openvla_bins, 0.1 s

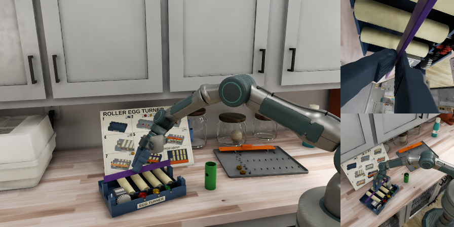R -150 241 1171, -50 86 -8, 46 19 -87, 3. Base. Camera 648, -2 -96 -26

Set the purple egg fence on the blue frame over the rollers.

127 129 128 128 128 128 0 128 128 128
